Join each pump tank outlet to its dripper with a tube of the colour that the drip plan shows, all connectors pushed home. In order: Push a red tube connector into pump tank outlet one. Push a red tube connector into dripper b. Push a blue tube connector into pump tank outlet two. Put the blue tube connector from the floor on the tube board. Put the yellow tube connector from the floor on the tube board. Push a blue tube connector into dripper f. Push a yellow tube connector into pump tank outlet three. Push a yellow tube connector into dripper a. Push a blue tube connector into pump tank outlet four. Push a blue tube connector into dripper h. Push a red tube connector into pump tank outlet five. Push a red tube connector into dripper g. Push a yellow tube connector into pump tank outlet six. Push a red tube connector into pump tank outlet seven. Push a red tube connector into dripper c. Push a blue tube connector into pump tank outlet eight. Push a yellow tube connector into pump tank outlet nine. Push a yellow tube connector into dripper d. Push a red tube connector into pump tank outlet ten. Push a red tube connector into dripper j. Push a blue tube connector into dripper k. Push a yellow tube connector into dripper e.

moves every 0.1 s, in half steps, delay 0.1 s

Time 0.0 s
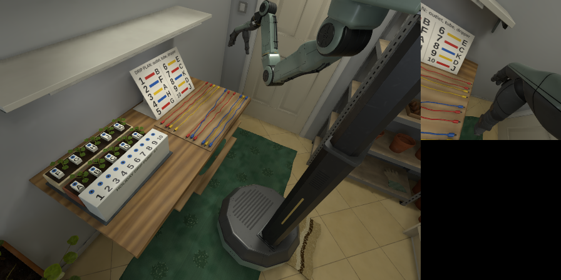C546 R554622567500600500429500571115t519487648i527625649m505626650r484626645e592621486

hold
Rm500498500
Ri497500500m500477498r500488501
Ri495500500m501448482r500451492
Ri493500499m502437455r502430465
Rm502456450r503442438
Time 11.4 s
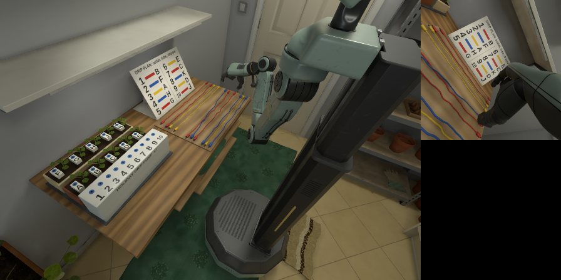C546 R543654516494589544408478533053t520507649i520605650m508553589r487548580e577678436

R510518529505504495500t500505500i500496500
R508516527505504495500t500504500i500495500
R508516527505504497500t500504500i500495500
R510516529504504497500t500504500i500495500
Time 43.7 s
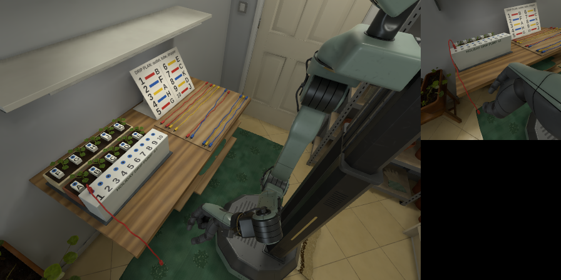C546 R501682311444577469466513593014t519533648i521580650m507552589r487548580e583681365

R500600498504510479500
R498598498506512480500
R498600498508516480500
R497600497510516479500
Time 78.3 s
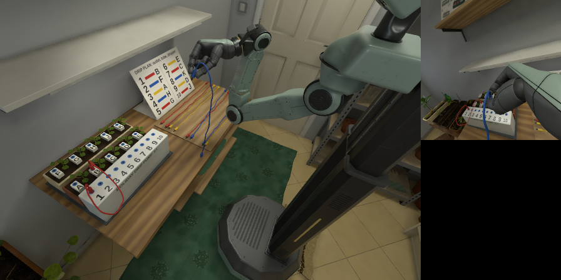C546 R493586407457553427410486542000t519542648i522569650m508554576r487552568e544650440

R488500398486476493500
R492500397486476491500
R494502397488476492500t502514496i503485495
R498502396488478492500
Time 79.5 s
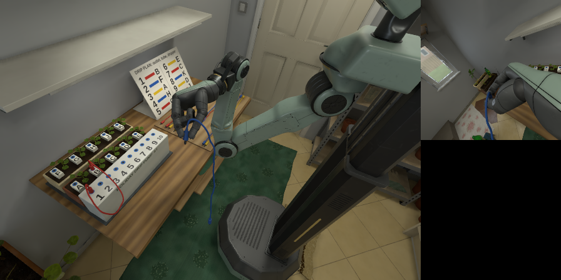C546 R492597342499543410400507505000t519542649i523568650m508554576r487552568e533659394

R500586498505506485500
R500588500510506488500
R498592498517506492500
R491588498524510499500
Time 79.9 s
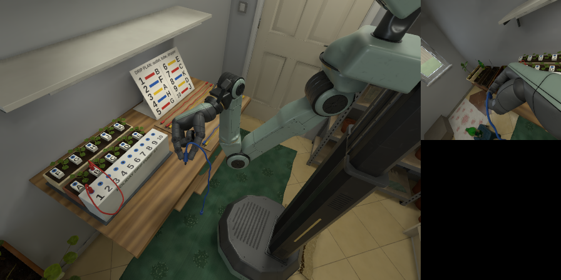C546 R492617342499550413402516510000t518542648i523568650m508554576r487552568e548670390

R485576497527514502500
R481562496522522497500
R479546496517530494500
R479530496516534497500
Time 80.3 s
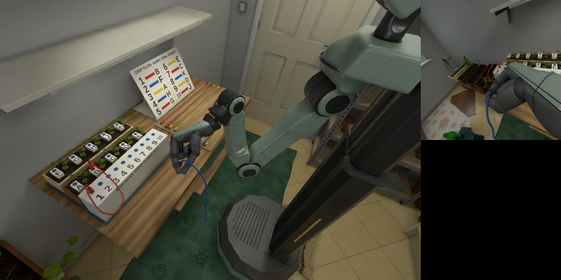C546 R487632341488563424405514528000t519548647i524562648m508554576r487552568e556675383

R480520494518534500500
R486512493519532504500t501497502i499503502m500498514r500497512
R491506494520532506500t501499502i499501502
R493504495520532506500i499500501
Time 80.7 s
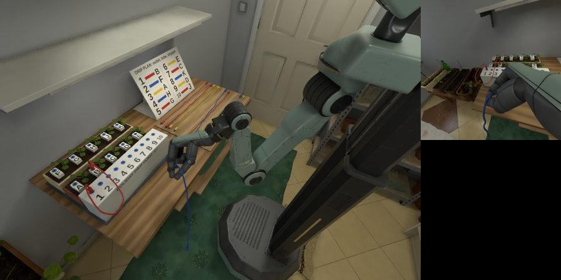C546 R483636341469573438415507551000t519546648i523564650m508552587r487549577e559675373

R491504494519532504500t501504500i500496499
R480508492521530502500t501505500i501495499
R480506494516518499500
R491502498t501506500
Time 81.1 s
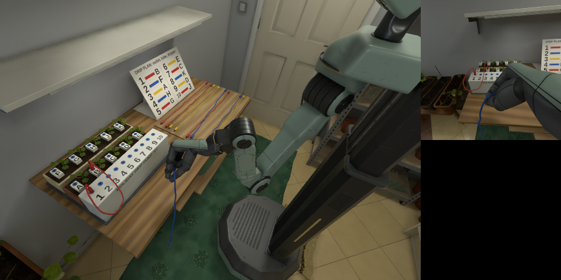C546 R480638341458580457426498568000t519548649i523563651m508552590r487549580e560674365

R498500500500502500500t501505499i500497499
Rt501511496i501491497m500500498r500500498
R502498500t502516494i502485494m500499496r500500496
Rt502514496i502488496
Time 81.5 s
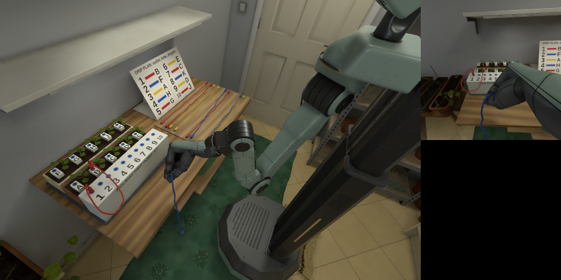C546 R480638341458580457427498568000t519548649i523561650m508552588r487549577e560674365

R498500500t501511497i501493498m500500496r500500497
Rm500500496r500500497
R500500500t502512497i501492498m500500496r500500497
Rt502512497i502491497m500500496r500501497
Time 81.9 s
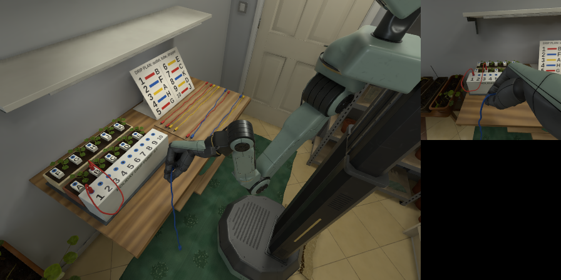C546 R479638341458580457427498568000t518548650i522562650m508552582r487549573e560674365

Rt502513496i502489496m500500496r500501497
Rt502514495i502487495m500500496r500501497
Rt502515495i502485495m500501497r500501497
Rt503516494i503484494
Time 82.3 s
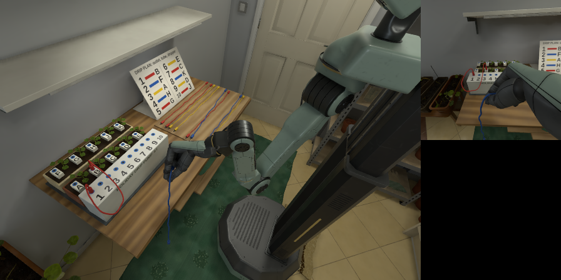C546 R479638341458580457427498568000t518550649i522563651m508552577r487550569e560674365

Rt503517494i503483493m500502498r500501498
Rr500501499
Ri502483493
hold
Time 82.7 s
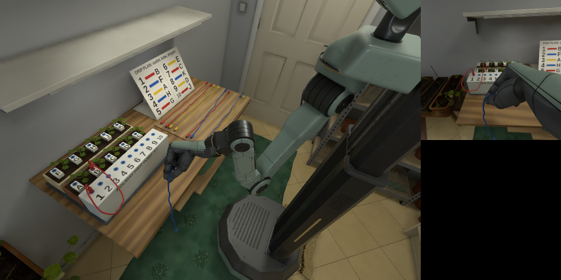C546 R479638341458580457427498568000t518550649i523563650m508554576r487551568e560674365

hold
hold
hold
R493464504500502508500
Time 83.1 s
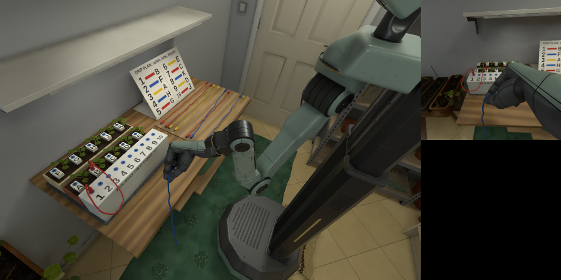C546 R479638341458580457427498568000t518550649i523563650m508554576r487551568e560674365

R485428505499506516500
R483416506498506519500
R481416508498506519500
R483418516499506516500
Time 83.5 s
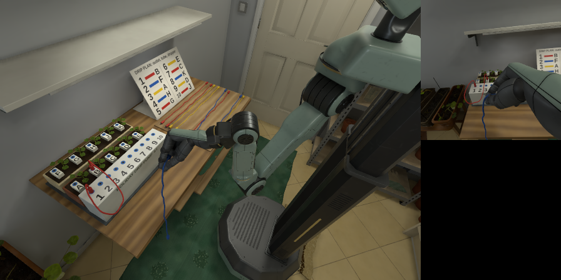C546 R475621342446573458431489571000t518550649i523563650m508554576r487551568e551667359

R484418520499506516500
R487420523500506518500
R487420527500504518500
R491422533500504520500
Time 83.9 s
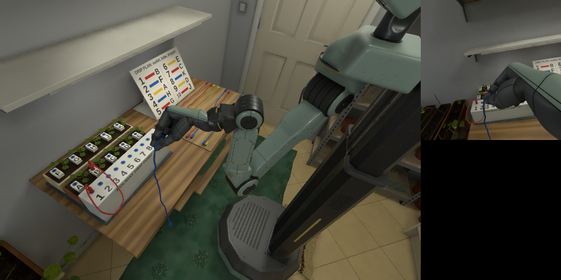C546 R472602347435565461435480574000t518550649i523563650m508554576r487551568e541659355

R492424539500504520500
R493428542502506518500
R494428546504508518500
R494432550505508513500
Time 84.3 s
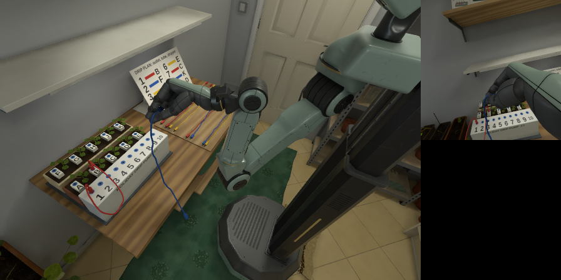C546 R469585357425556465442470576000t518550649i523563650m508554576r487551568e532651356

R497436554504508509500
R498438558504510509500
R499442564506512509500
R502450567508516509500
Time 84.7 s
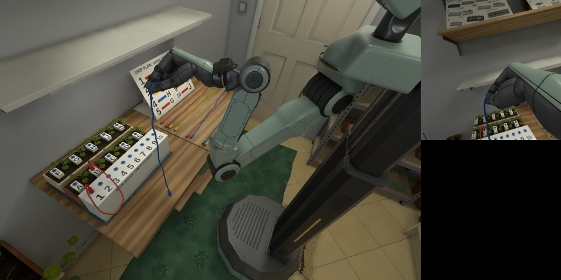C546 R469571370419552473450464579000t518550649i523563650m508554576r487551568e521641361

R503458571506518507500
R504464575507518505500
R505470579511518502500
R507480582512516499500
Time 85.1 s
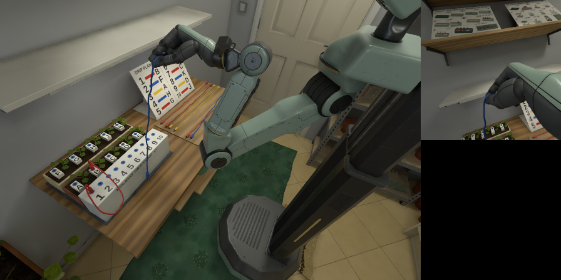C546 R469563387415550487462457582000t518550649i523563650m508554576r487551568e514634369

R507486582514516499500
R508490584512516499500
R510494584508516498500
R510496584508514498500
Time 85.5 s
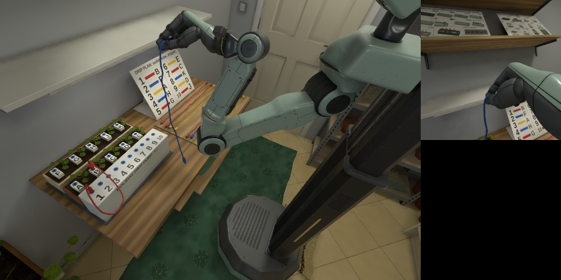C546 R471561407415552501471450582000t518550649i523563650m508554576r487551568e511633383

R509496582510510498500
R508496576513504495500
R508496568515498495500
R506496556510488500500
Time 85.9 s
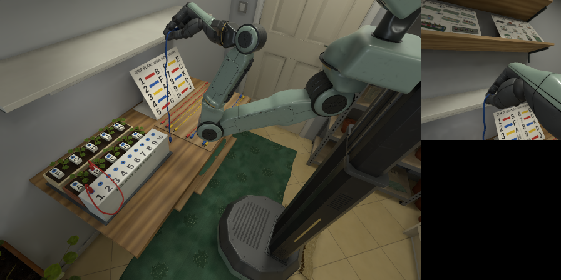C546 R473560424416554509472443578000t518550649i523563650m508554576r487551568e512632401

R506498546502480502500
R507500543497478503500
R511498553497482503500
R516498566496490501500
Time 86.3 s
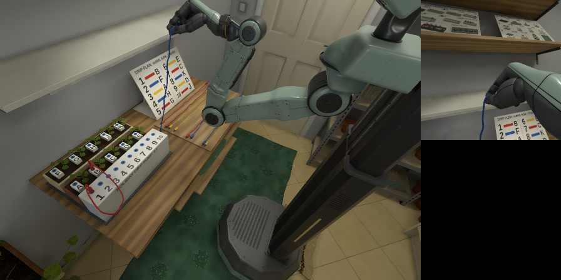C546 R475560435415553498462443573000t518550649i523563650m508554576r487551568e520633424

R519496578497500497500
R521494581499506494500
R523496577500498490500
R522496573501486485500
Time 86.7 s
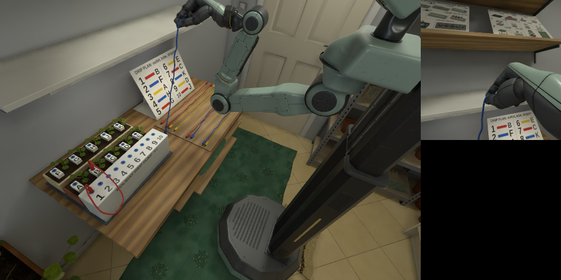C546 R479559452418558497459446573000t518550649i523563650m508554576r487551568e529630443

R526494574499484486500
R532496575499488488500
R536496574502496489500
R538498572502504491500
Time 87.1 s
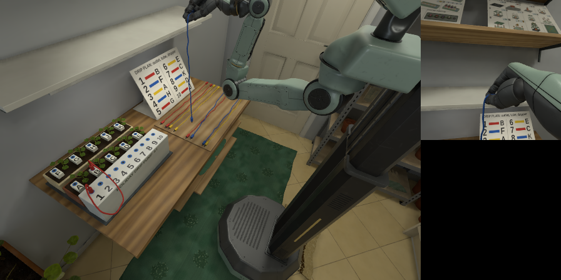C546 R487559468425566491448450569000t518550649i523563650m508554576r487551568e543624461

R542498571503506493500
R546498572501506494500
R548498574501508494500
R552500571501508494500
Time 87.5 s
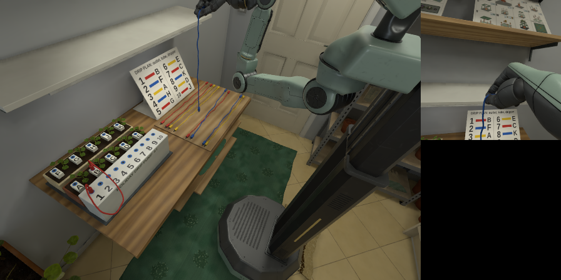C546 R497559485428570495449452571000t518550649i523563650m508554576r487551568e555621470

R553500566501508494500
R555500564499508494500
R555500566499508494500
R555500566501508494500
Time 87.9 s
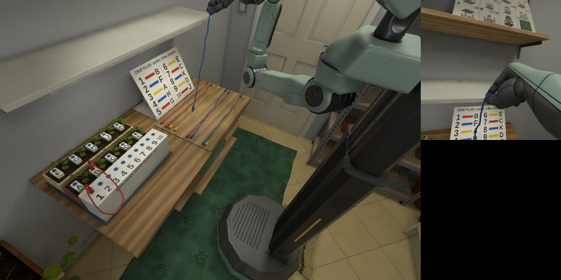C546 R509559500432573498450455574000t518550649i523563650m508554576r487551568e568619477

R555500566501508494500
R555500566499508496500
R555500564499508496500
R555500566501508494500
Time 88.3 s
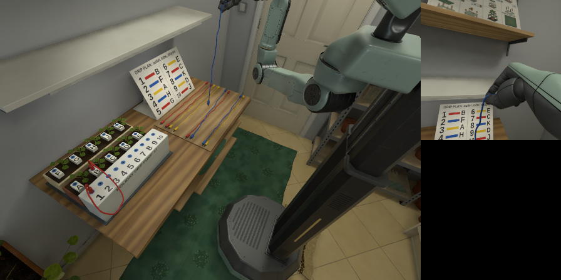C546 R522559515435576502453458577000t518550649i523563650m508554576r487551568e579616482

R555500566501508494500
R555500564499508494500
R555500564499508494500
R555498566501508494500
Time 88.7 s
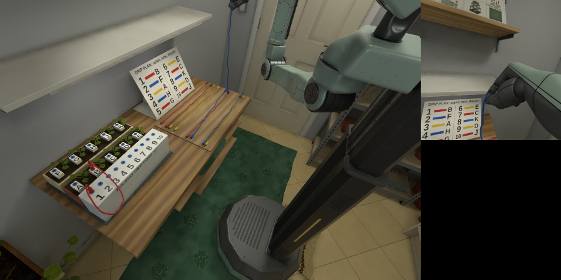C546 R534559530439579504455461580000t518550649i523563650m508554576r487551568e589611485

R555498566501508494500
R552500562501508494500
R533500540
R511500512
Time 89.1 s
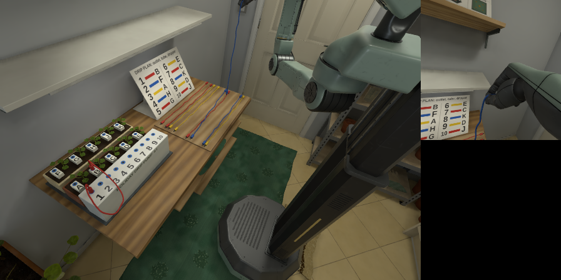C546 R545559542442581507457462582000t518550649i523563650m508554576r487551568e596607486

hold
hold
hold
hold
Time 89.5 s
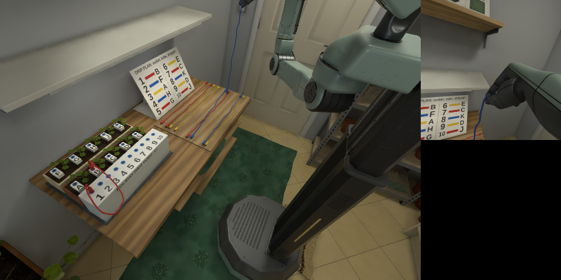C546 R545559542442581508457462582000t518550649i523563650m508554576r487551568e596607486

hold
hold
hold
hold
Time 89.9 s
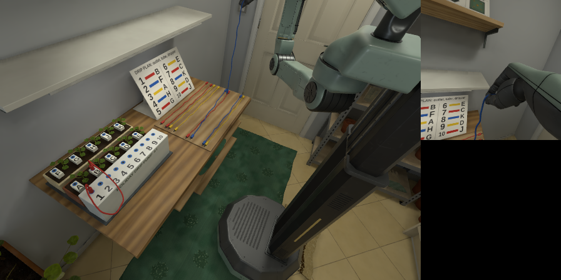C546 R545559542442581508458462582000t518550649i523563650m508554576r487551568e596607486

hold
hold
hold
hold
